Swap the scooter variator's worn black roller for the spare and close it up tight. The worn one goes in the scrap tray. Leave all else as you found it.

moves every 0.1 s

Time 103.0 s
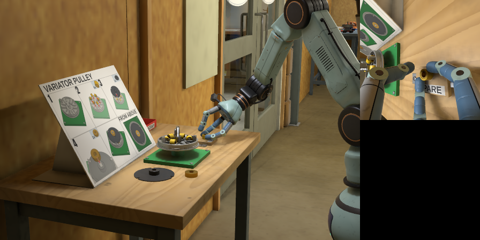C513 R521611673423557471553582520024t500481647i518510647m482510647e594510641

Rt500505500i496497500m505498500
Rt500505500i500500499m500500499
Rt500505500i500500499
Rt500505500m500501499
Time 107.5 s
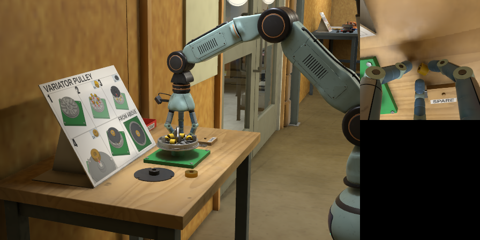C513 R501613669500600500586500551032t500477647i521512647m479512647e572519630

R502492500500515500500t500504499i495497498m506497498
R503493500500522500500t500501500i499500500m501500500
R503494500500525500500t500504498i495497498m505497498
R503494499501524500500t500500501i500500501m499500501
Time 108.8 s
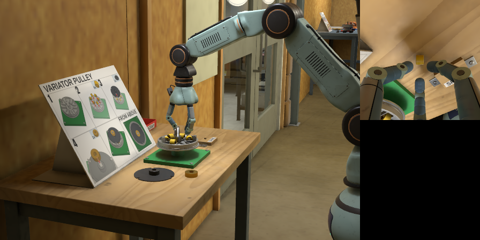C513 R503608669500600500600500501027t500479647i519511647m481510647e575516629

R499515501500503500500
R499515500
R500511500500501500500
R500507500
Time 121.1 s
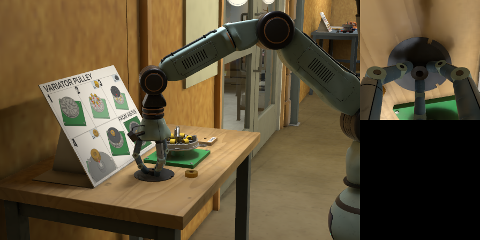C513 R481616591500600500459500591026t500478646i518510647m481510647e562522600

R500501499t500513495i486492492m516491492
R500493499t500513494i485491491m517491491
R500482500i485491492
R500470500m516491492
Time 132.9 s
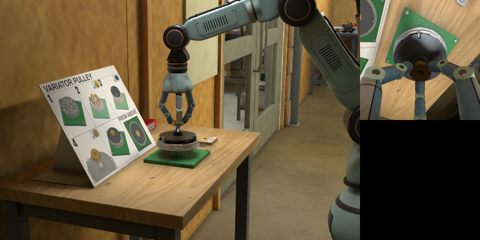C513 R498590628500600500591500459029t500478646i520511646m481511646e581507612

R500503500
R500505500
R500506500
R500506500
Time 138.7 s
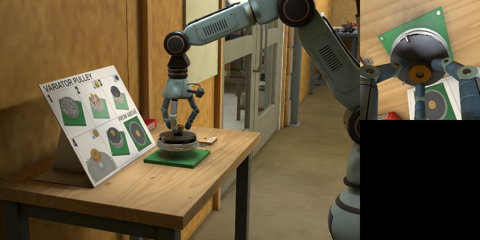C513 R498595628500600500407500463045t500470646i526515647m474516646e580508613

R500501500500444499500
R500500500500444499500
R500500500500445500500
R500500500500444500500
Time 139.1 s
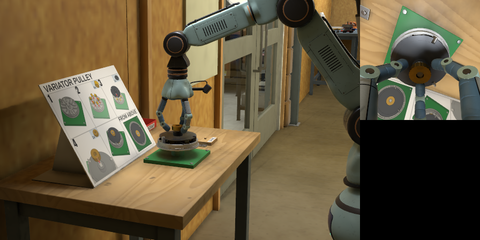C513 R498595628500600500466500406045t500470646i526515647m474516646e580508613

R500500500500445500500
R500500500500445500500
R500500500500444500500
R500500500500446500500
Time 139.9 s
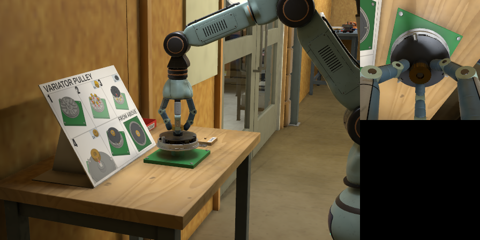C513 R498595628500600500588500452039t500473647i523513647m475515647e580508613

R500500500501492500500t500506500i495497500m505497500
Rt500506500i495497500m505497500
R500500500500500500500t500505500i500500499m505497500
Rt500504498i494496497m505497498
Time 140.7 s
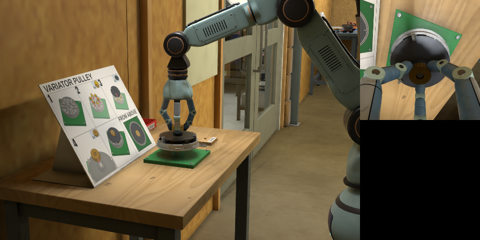C513 R498596628500600500579500439030t500477646i520511646m480512646e580508613

R500499500500553500500i484492493
R500499500500556500500
R500499500500555501500t500513495i482491492m515490493
R501499500500557501500t500514494i481490490m517489491
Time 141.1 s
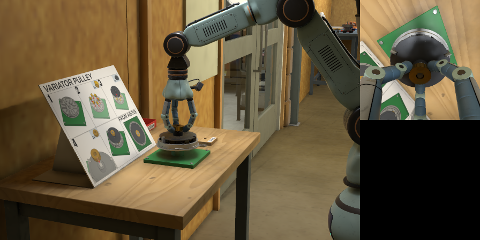C513 R498596628500600500519500402030t500477646i520511647m480512646e580508613

R501499500500557500500t500515493i480489489m518489490
R500500500500556500500
R500500500500555500500t500515494i481489490
R500499500500555500500
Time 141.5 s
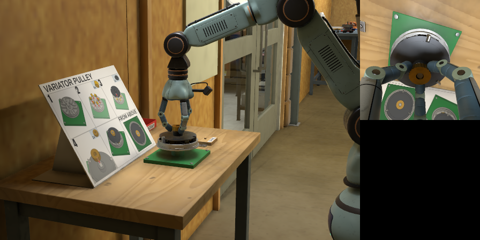C513 R498596628500600500432500427029t500478646i519511646m480512646e580508613

R500499500500556500500
R501499500500557501500
R501499500500556501500
R500499500500556500500
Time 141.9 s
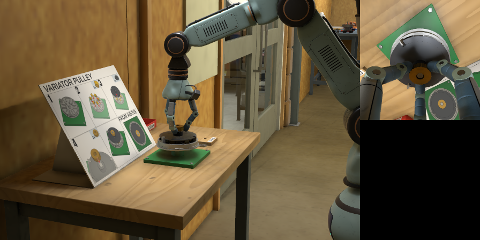C513 R498596628500600500400500502029t500478646i519511646m480512646e580508613

R500500500500556500500
R500500500500556500500
R501499500500555500500
R501499500500556500500
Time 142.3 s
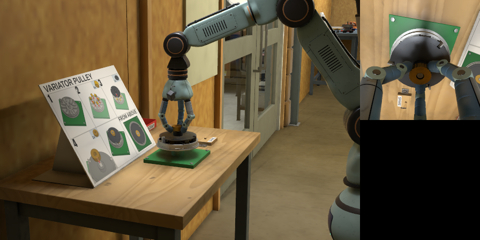C513 R498596628500600500434500576029t500478646i519511647m480512646e580508613

R501500500501556500500
R501500500501555500500
R500499500500555501500
R501499500500556501500
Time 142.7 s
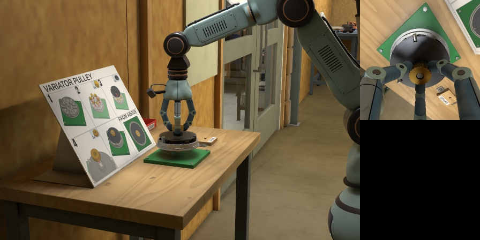C513 R498596628500600500512500599029t500478646i519511647m480512646e580508613

R501500500500556500500
R500500500500556500500
R500499500500555500500
R501499500500554500500
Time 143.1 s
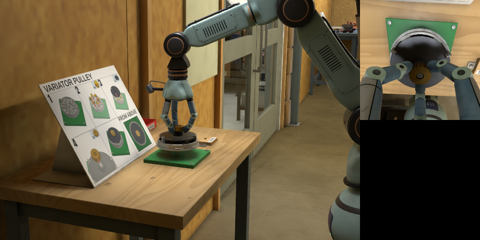C513 R498596628500600500582500558029t500478646i520511647m480512646e580508613

R501500500500548500500
R500499500500537500500t500511495i484492492m514491493
R500499500500527500500t500504498i494497498m505497498
R500500500500513500500t500499500i501500500m499501500
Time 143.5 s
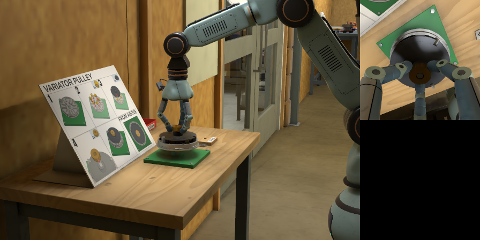C513 R498596628500600500599500514030t500477646i520511647m480512646e580508613

R500500499500486500500t500497500i503501500m498502500
R500500499500459500500t500495500i504503500m496502500
R500500500500446500500t500493500i506504500m494503500
R500500500500444499500t500495500m496502500
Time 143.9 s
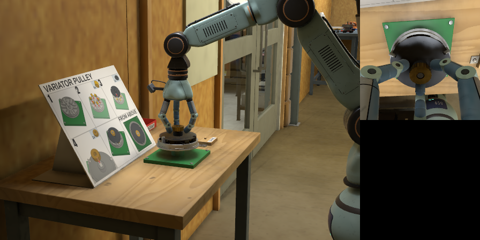C513 R498596628500600500576500565043t500470647i525515647m475515647e580508613

R500500500500444499500t500498500i503502500m498501500
R500500500500443500500
R500500500500445500500i499500500
R501500500500445500500
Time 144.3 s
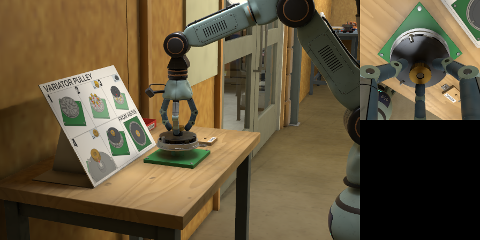C513 R498596628500600500503500600045t500469647i527516647m474515647e580508613

R500500500500444500500
R500500501500444500500
R500500500500444499500
R500500500500444499500
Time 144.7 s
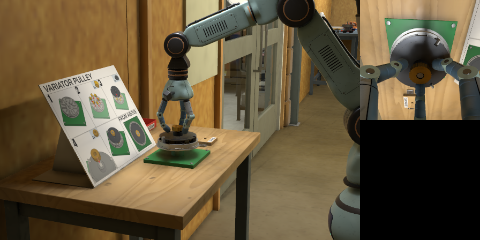C513 R498596628500600500428500569045t500469647i526516647m474515647e580508613

R500500500500444500500
R500500500500444500500
R500500500500444499500
R500500500500444499500
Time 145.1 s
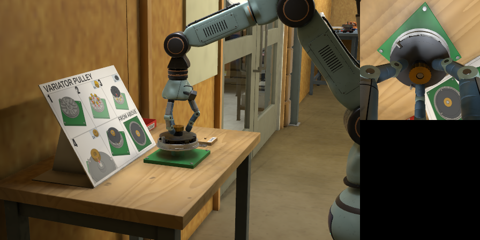C513 R498596628500600500400500503045t500469647i526516647m474515647e580508613

R500500500500444500500
R500500500500445500500
R500500500500444499500
R500500500500444499500
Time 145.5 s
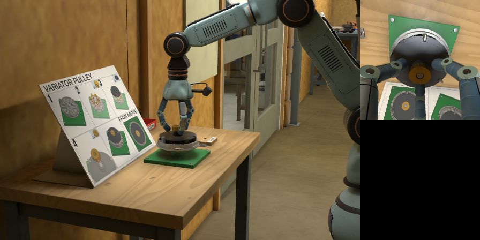C513 R498596628500600500439500421045t500469647i526516647m474515647e580508613

R500500500500445500500
R500500500500444500500
R500500500500445500500
R500500500500444500500
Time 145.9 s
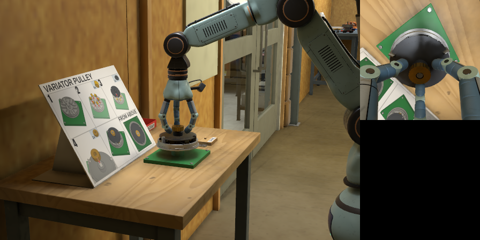C513 R498596628500600500518500402045t500469647i526516647m474515647e580508613

R500500500500445500500
R500500500500446500500
R500500500500453500500
R500500500500462500500t500505500i495497500m504497500
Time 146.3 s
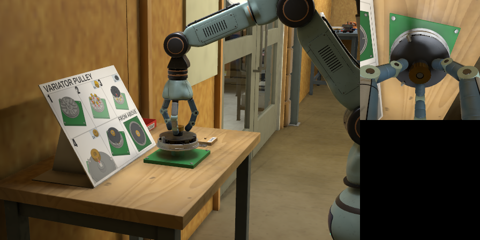C513 R498596628500600500579500439045t500470647i526516647m474515647e580508613

R500500500500473500500
R500500500500483500500t500505500i495497500m504497500
R500500500500492500500t500505500i495497500m504498500
Rt500505500i495496500m504498500
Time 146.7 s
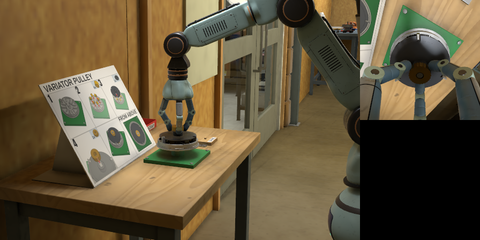C513 R498596628500600500591500458033t500476647i521513648m479512647e580508613

Rt500500499i499499499m504498500
R500500500500500500500t500504498i494496497m505497498
Rt500510496i487492493m512493494
R500500500500504500500t500512495i485491492m513492493
R500500500500523500500t500511496i485491493
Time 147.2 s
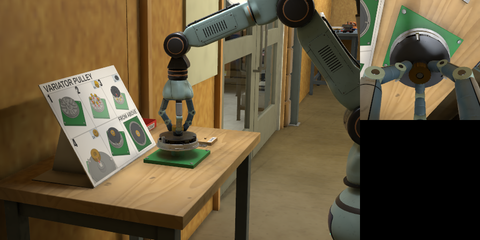C513 R498596628500600500588500453030t500477646i520512647m480511646e580508613

R500499500500544500500
R500499500500554500500
R500500500501555500500t500512495i484491492m514492493
R500500500501556500500t500514495i482490491m516491492
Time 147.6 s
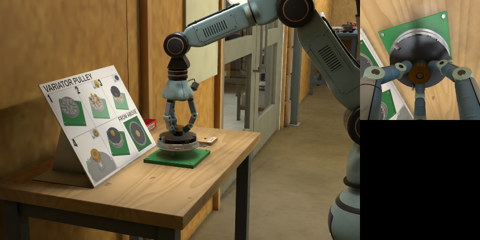C513 R498596628500600500529500404030t500477646i520512647m480511646e580508613

R500499500500556500500t500515493i480488489m518489490
R500499500500556501500
R501500500500556501500
R501499500500555500500t500515494
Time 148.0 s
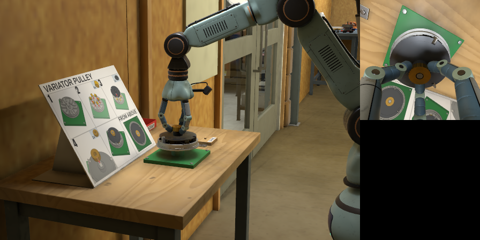C513 R498596628500600500448500415029t500477646i519512646m480511646e580508613

R500499500499556500500
R500499500500556500500
R501499500500555500500
R501500500500555500500
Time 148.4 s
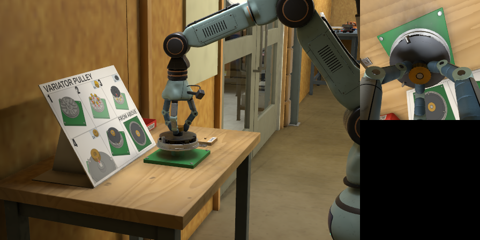C513 R498596628500600500402500481029t500477646i519512646m480511646e579508613

R501499500500556501500
R501499500500556501500
R501499500500555500500
R501499500500557500500
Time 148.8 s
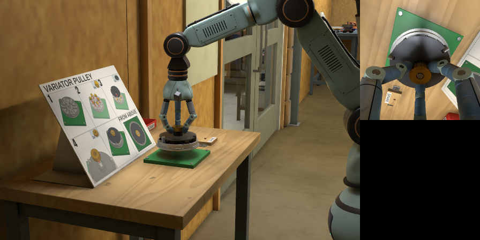C513 R498596628500600500420500560029t500478646i519512646m480512646e580508613

R501499500500556500500
R501499500500556501500
R501500500500557501500
R501499500500556500500
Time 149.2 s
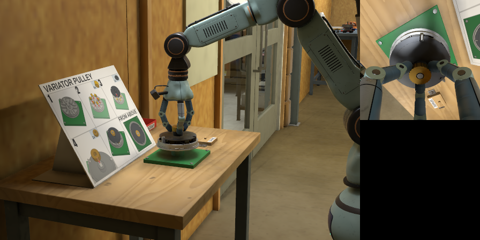C513 R498596628500600500492500600029t500477646i520512647m481512646e580508613

R500499500500555500500
R500500500500555500500
R501499500500556500500
R501499500500557500500
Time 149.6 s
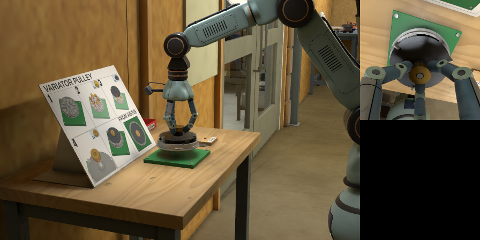C513 R498596628500600500568500573029t500477646i520511647m481511646e580508613

R501500500501556500500
R500499500501547500500
R500499499500538500500t500511495i485492493m513492493
R500500500500526500500t500504499i495497498m505497498
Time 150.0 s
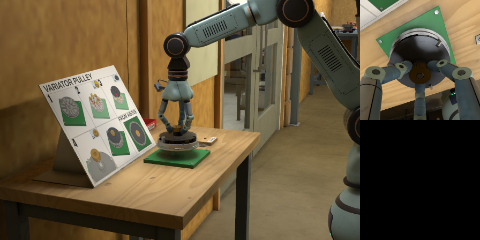C513 R498596628500600500598500518030t500477646i520512647m480511646e580508613

R501499500500514500500t500499500i501500500m499500500
R500499500500486500500t500497500i503501500m497501500
R500500500500459500500t500495500i504502500m496502500
R500500500500447500500t500494500i506504500m494504500
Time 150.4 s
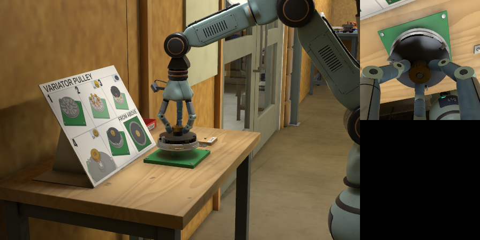C513 R498596628500600500588500548038t500472647i523513647m477513646e580508613

R500500500500445500500t500496500i504503500m496503500
R500500500500444499500
R500500500500444499500
R500500500500445500500
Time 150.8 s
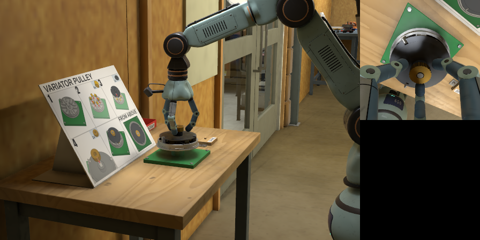C513 R498596628500600500523500597045t500470647i526516647m474515646e580508613

R500500500500445500500
R500500500500444500500
R500500500500444500500
R500500500500445499500
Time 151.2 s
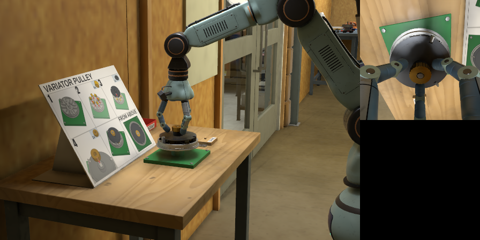C513 R498596628500600500443500582045t500470647i526516647m474515646e580508613

R500500500500445499500
R500500500500445500500
R500500500500444500500
R500500500500444499500
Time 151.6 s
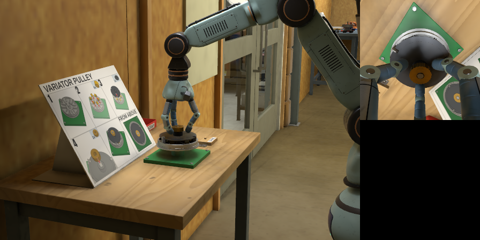C513 R498596628500600500401500514045t500470647i526516647m474515646e580508613

R500500500500445499500
R500500500500444500500
R500500500500445500500
R500500500500444499500
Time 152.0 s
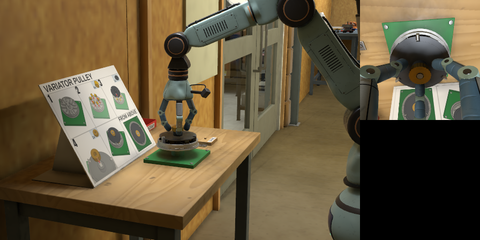C513 R498596628500600500417500444045t500470647i526516647m474515646e580508613

R500500500500445499500
R500500500500444500500
R500500500500444500500
R500500500500444500500
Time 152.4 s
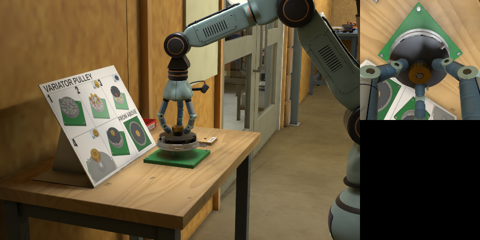C513 R498596628500600500496500400045t500470647i526516647m474515646e580508613

R500500500500443500500
R500500500500445500500
R500500500500445500500
R500500500500453500500
